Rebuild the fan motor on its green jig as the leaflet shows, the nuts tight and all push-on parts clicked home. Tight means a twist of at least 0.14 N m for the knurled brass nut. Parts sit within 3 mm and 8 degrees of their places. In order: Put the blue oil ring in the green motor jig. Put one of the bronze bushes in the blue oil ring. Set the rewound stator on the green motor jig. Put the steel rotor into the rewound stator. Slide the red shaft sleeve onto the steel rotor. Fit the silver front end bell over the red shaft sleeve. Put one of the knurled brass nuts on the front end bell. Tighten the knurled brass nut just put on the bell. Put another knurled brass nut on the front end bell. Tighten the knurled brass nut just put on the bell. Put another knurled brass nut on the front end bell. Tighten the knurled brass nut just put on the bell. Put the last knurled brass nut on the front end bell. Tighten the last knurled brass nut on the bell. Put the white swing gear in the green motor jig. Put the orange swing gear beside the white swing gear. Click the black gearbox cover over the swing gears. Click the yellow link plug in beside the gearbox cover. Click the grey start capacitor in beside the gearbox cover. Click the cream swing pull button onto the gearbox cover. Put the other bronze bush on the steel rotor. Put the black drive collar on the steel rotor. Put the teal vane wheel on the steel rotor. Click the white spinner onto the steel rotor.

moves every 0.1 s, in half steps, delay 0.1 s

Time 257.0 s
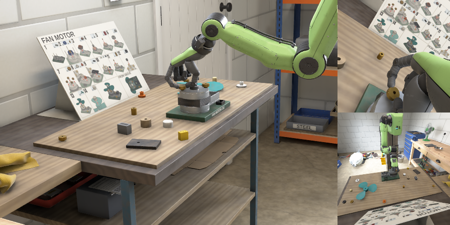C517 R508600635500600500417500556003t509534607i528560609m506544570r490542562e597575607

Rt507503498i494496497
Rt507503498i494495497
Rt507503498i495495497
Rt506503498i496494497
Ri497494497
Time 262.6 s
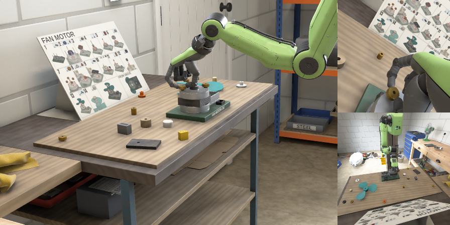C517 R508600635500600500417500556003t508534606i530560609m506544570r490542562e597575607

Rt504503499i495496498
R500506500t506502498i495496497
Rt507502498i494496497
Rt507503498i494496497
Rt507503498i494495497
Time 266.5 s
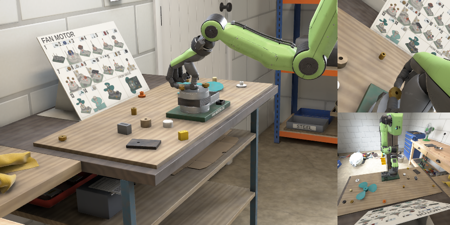C517 R508600634500600500416500555008t518531606i518563607m506543572r490541564e597575606

Rm500500497r500500497
Rm500500497
Rm500500497r500500497
hold
Rm500500497r500501497
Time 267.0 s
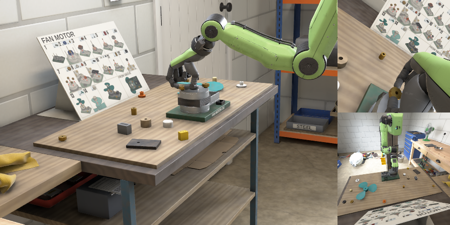C517 R508600634500600500416500555007t518531606i518563608m506543567r490541560e597575606

hold
hold
Rm500501498r500501498
hold
hold
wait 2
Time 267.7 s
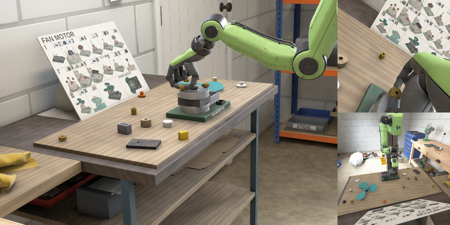C517 R508600634500600500416500555008t518531606i518563608m506544563r490543556e597575606

Rt500503499i500498499m500500501r500500501
Rt500498500i500504500m500500502r500499502
Rt499497500i501505500m500500503r500499503
Rt495498500i505503500m500500503
Rt490500500i509499500r500500502
Rt488503500i511496500m500500502
Rt492504500i508495500r500500502
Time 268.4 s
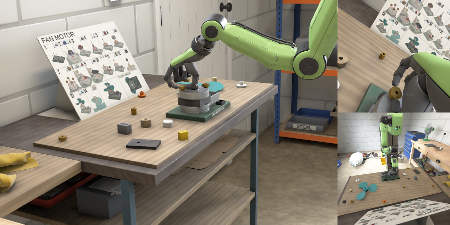C517 R508600634500600500416500555011t510529606i525566608m506544567r490542559e597575606

Rt497505499i502494499m500500502
Rt502507499i497492498
Rt504509498i495492497
Rt505506499
Ri496495498r500500501
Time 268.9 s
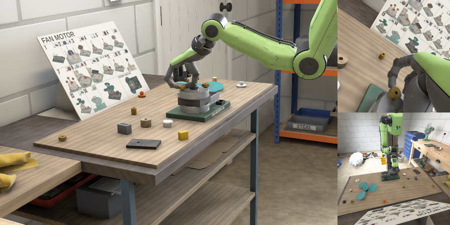C517 R508600634500600500416500555002t507535606i528560607m506544569r490542561e597575606

Rt506505498i496495498m500500501
Rt506505497i495496497
Rt507505497i495496497
Rt507505497i494495497
Rt507505497i495494497
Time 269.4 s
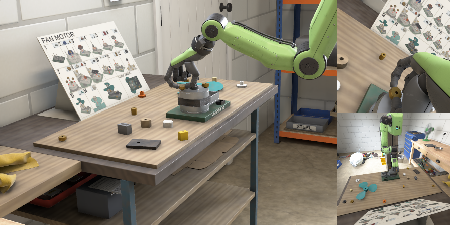C517 R508600634500600500416500554005t512533606i524563608m506544570r490542562e597575606

Rt506505497i496493497
hold
Rt502498499i498500499
Rt501497499i499503499
Rt500497500i499504500
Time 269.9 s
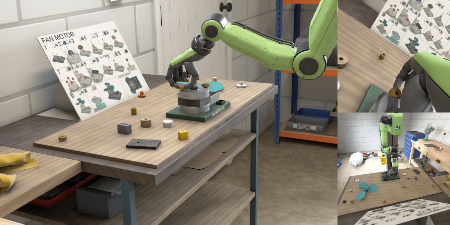C517 R508600634500600500416500554008t518531606i518564608m506544570r490542562e597575606

R500500500t497498500i503503500
Rt492500500i508500500
Rt488502500i511497500
Rt489503500i510496500
Rt495504500i504495499
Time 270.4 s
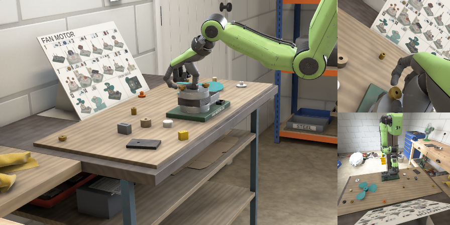C517 R508600634500600500416500555009t507530606i529565608m506544570r490542562e597575606

Rt500507499i498493498
Rt504509499i495491498
Rt505507499i495493498
Rt505505498
Rt506505498
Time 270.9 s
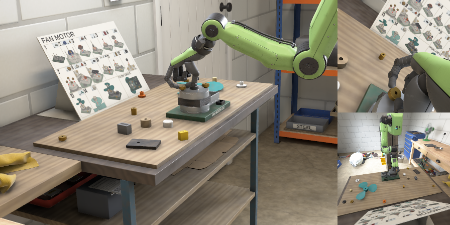C517 R508600634500600500416500555003t507534606i527560608m506544570r490542562e597575606

Rt507505497i496495497
Rt507505497i495496497
Rt508504497i495496497
Rt508504497i495495497
Rt508505497i496494497
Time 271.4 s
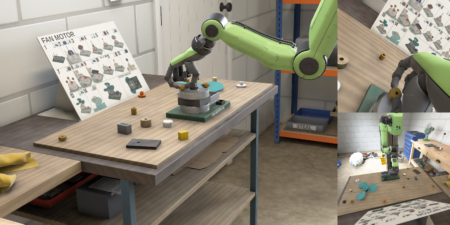C517 R508600634500600500416500554005t512533606i522563608m506544570r490542562e597575606

Rt507505497i496493497
Rt504498499i497499499
Rt503497499i498502499
Rt503496500i500504500
Rt500498500i502504500
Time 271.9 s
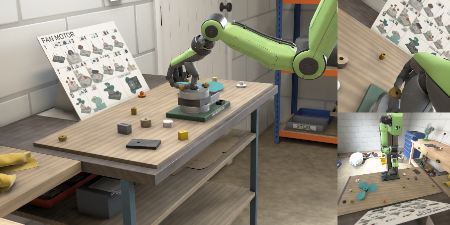C517 R508600634500600500416500554011t517529606i517566608m506544570r490542562e597575606

Rt494499500i506501500
Rt489501500i510498500
Rt488503500i511495500
Rt493504500i507495499
Rt498506500i500494499
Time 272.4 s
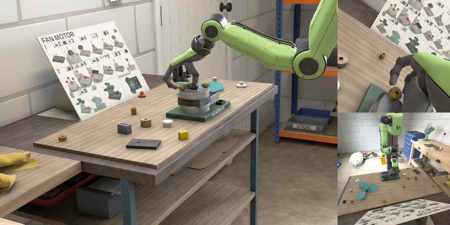C517 R508600634500600500416500555009t507530606i529564608m506544570r490542562e597575606

Rt503508499i496492498
Rt505509498i495492498
Rt505506498
Rt505505498i496495498
Rt506505497i495495497
Rt507505497i495496497
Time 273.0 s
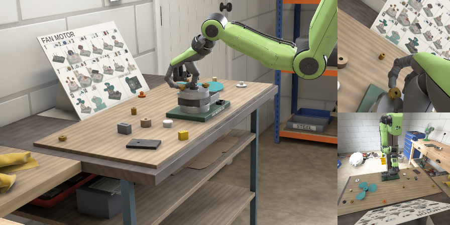C517 R508600634500600500416500555003t508534606i528559608m506544570r490542562e597575606

Rt508504497i495496497
Rt509504497i495495497
Rt508504497i495494496
Rt507505497
Ri497493496
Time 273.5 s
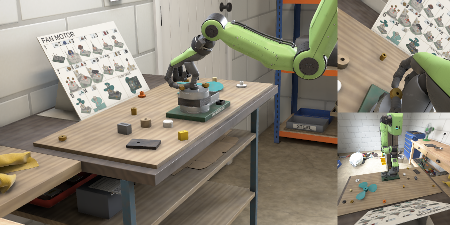C517 R508600633500600500416500554006t514533606i520564609m506544570r490542562e597575606

R501504506t504503498i499494497
Rt503500499i499499498
Rt502497500i500504500
Rt502496500i500504500
Rt501497500
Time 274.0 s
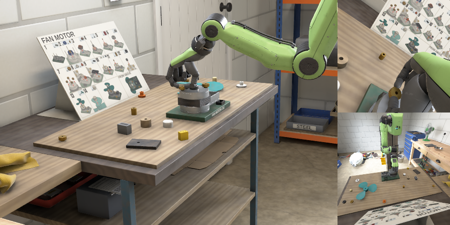C517 R508600634500600500416500554010t518530606i518566608m506544570r490542562e597575606

hold
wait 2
Rt499499501m500500502r500500501
Rt499498501i499500500m500499504r500499504
hold
Ri500499500r500499503
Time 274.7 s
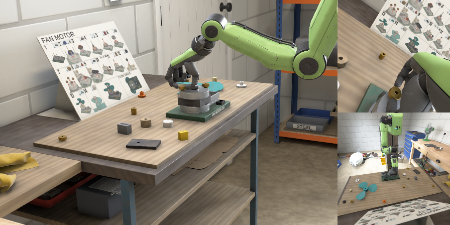C517 R508600634500600500416500555014t517526606i517568608m506543574r490541565e597575606

R498498498i500499500
hold
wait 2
Rt500505500i500495500
hold
Ri501495500
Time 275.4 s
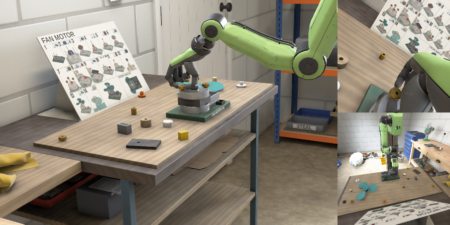C517 R508600634500600500416500554011t517528607i517565608m506543574r490540566e597575606

Rt500502500i500500499
Rt500499499i500498499
Rt501501498i501495498m500500498r500500498
Rt500503498i501493498m500500497r500500497
Rm500500497
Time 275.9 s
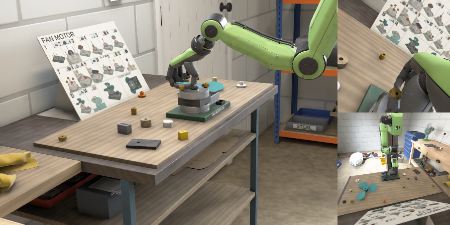C517 R507600634500600500416500555008t518530606i518563608m506543572r490540564e597575606

Rt500505499i501493498m500500497r500500497
Rm500500497r500500497
Rm500500497
Ri501493497m500500497r500501497
hold
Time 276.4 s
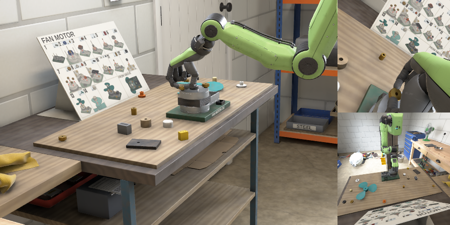C517 R507600634500600500416500555007t517531606i518563609m506543567r490541560e597575606

Rm500500497r500501497
hold
hold
Rm500501498r500501498
hold
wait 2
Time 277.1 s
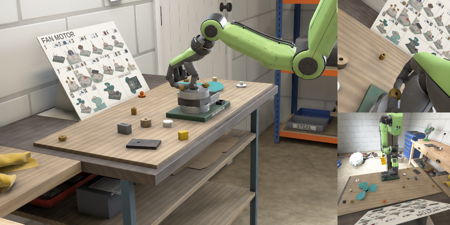C517 R507600634500600500416500554008t517531606i518563609m506544563r490542556e597575606

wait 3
Ri501496498m500500501r500500501
Rt500499500i500503500m500500502r500499502
Rt500497500i501505500m500500503
Rt496498500i504503500m500500503r500499502
Rt491500500i508500500r500500502
Rt488502500i511497500m500500502r500500502
Rt491503500i509495500r500500502
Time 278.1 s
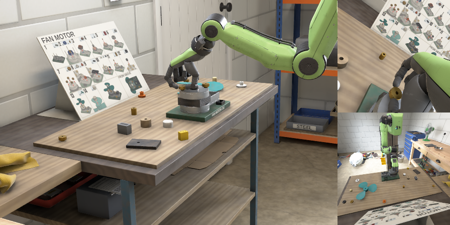C517 R508600634500600500416500555011t511529606i524566609m506544567r490541559e597575606

Rt496504500i503494500m500500502
Rt501507499i497492498
Rt505509498i495491497r500500501
Rt506506499i496494498
hold
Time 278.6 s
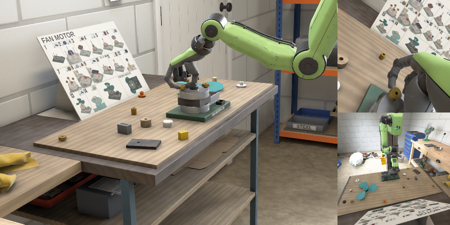C517 R508600634500600500416500555002t507534606i528558608m506544569r490541561e597575606

Rt506505498i495496498m500500501
Rt507505497i495496497
R500502502t508504497i495496497
Rt509504497i495496497
Rt509504497i495495496r500500501
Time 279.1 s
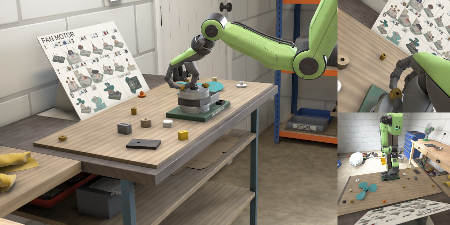C517 R508600633500600500416500554004t511534606i524561609m506544570r490541561e597575606

Rt507505497i496494496
R504502511t505505497i497494497
Rt501497500i497502500
Rt500495501i498506501
R510500512500502500500t500494501i498508501
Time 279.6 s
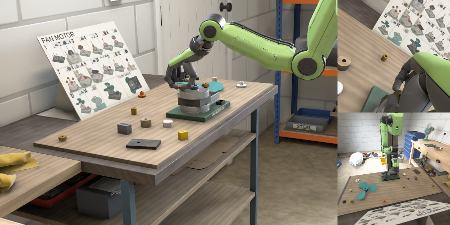C517 R506600632500600500416500554004t519533605i519560608m506544570r490541562e597575606

Rt497496500i500506500
Rt492499500i505504501
Rt487501500i509501501
R502500502t488503500i511497500
R497498495t492504500i506495499
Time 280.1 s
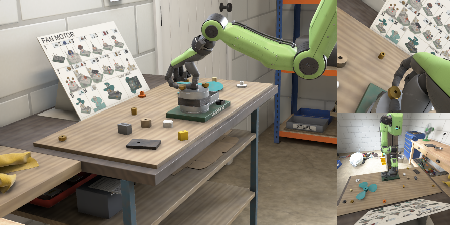C517 R508600635500600500416500555011t512529606i524566609m506544570r490541562e597575607

R497502495t497506500i500493499
Rt503508499i496491498
Rt505508498i495492498
Rt505505498i496495498
Rt506505498
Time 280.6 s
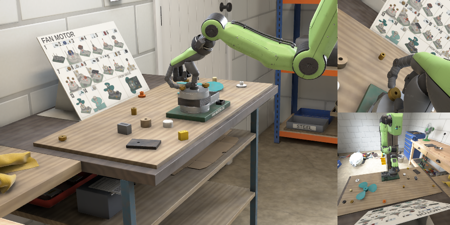C517 R508600634500600500416500555002t507535607i528559609m506544570r490541562e597575606

Rt507504498i496496497
Rt507504498i495496497
R500502502t508504497i494496497
Rt508504497i494495497
Rt508504497
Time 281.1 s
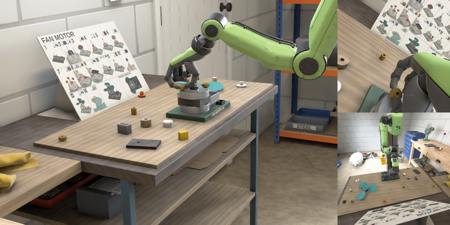C517 R508600633500600500416500554004t511534607i524561609m506544570r490541562e597575606

Rt507505497
R504502511t505505497i498494497
Rt502502498i499498498
Rt501498499i498503499
Rt501496500i498506500
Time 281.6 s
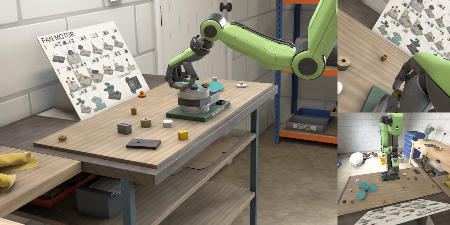C517 R507600633500600500416500554005t518532606i519562609m506544570r490541562e597575606

hold
hold
R497500495t499499500
R497500495
R498500498t501500500
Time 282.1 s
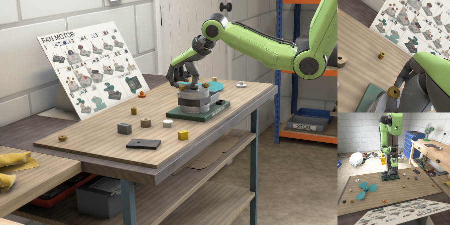C517 R508600634500600500416500555012t518528606i517567609m506544570r490541562e597575606

Rt500499500i500501499m500500503r500499502
Rt499498500m500499504r500499504
R500500500
R500484500t499500500i500499500
R500460500500502500500m500500501
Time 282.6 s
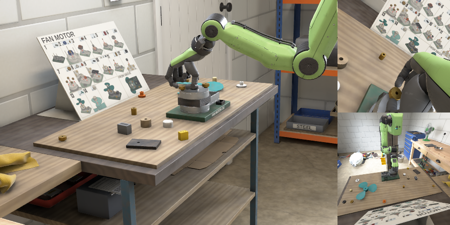C517 R508600634500600500416500555014t518527606i517568608m506543573r490540565e597575606

R500432502500504500500
R500412500500504500500i500499500
R491410503500504500500t499494501i499505500
R476420509
R457460518500500498500t499495500
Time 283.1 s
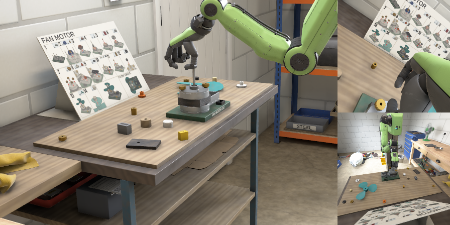C517 R507583634499600500418499557014t517526606i517568608m506543574r490540566e590571609

R439516527500498498500
R428556531500496500500
R426568533500494500500
R430570532502494502500
R435574528502494502500
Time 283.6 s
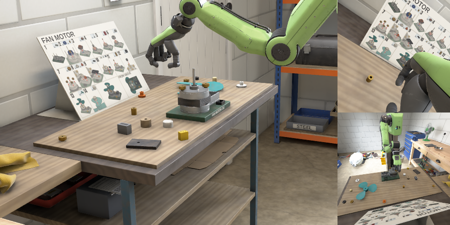C517 R490588642501600500416501555021t516521606i517572608m506543574r490540566e576563611

R444572524
R455566519500496502500
R467558515
R480546511502498502500
R489532506502498502500
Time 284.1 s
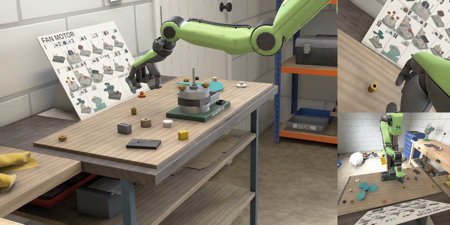C517 R477605647501600500415501552021t516521606i517572608m506543574r490540566e568557611

hold
hold
hold
hold
B502500504
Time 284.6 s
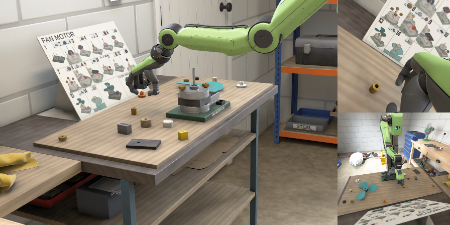C517 R476608648500600500414500551021t516521606i517572608m506543574r490540566e567556611

B508500516
B517500533
R494504497 B525501549
R492506497 B531502560
R494502497 B534502565
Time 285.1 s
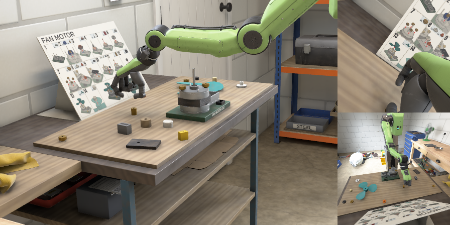C517 R462607635499600500410499543021t516521606i517572608m506543574r490540566e555556607

B534502564
B532502560
B527501551
B519501536
B510500520
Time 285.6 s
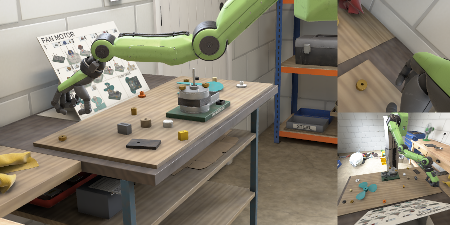C517 R424608595500600500402500521021t516521606i517572608m506543574r490540566e521556590

R506496503
R507496505
hold
R498502498
hold
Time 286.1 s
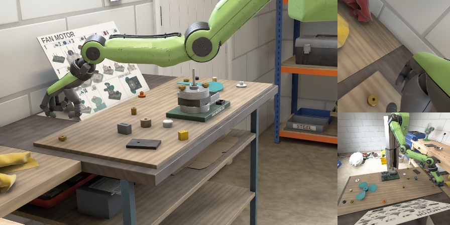C517 R423608592500600500402500519021t516521606i517572608m506543574r490540566e520556589

hold
hold
R502502498
R502524490500496500500
R501546480500494500500
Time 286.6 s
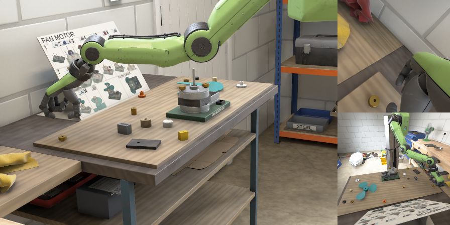C517 R422608592499600500402499518021t516521606i517572608m506543574r490540566e520556588

R501554480500494500500
R502550484500494500500
R501540492
R500528498
R500514500
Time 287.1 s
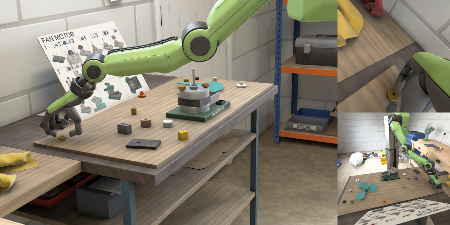C517 R423621588500600500401500514021t516521606i517572608m506543574r490540566e518555586

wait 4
R500500502
hold
hold
hold
Rt501505500i501495500
hold
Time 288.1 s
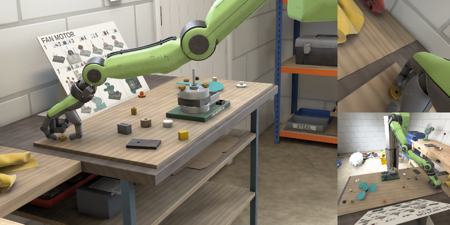C517 R423622588500600500401500514020t516522606i517571608m506543574r490540566e518555586

Ri501495500
Ri500495500
Rt500501500i500495500
Rt500502500i500495500
Rt501503500i501495500
